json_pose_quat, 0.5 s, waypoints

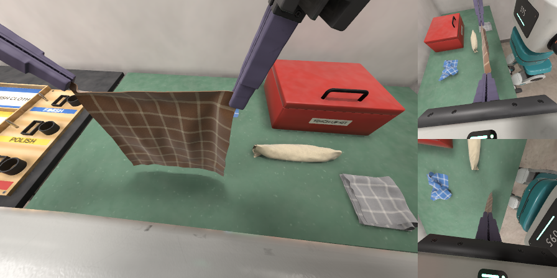R 329 -21 1122, 1 23 -97, -100 1 -1, 2. L 335 265 1133, -1 -67 -75, -100 1 0, 2. Base. Head 6 54. Camera 142 7 1269, 58 6 -81, 10 -99 0
{"right": {"position": [0.329, -0.021, 1.122], "rotation": [0.084, -0.698, 0.707, 0.079], "gripper": 0.002}, "left": {"position": [0.335, 0.265, 1.133], "rotation": [0.254, 0.656, -0.665, 0.251], "gripper": 0.002}, "base": [0.000, 0.000, 0.000], "head": [0.101, 0.949]}

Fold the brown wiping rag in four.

{"right": {"position": [0.326, -0.022, 1.111], "rotation": [0.077, -0.698, 0.708, 0.077], "gripper": 0.000}, "left": {"position": [0.330, 0.274, 1.123], "rotation": [0.253, 0.656, -0.666, 0.249], "gripper": 0.000}}
